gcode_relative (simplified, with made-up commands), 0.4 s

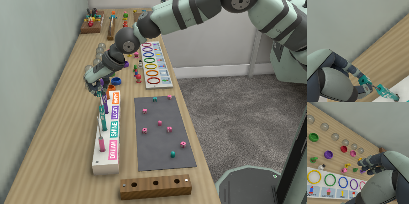R 546 -265 331, 0 0 -100, 97 -26 0, 81, tips 13 -10 103, 18 89 104, 3 90 105, -11 90 102. L 679 303 189, 5 -13 -99, -93 -37 0, 4, tips 13 -28 104, 13 -51 105, 6 -38 54, -8 -36 48. Base. Camera 361 940 600, 19 -82 -54, -98 -22 -1

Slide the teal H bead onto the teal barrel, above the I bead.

T1 G91 G1 X-0.1 Y-0.4 Z0.0
T2 G91 G1 X-0.1 Y-1.3 Z-11.1 A0.0 B0.1 C1.6 S0.1
